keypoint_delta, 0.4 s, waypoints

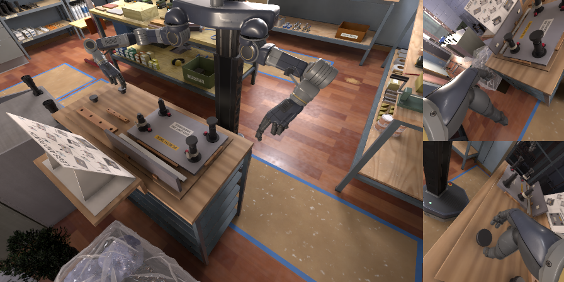R -584 674 1080, 0 100 0, 80 0 -60, 59, tips 14 10 125, 24 84 126, 6 84 126, -10 41 66, -22 39 59. L 202 537 519, 0 100 0, 92 0 40, 96, tips 15 12 123, 23 -106 124, 6 -106 125, -10 -40 66, -22 -39 60. Base. Camera 1605, -3 75 67, 100 4 0

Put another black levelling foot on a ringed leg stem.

R498501501499500500499501501t500500500i501500500m500500500r500500499l500500500 L500500500t500500500i500500500r500500500l501501500 B500500500
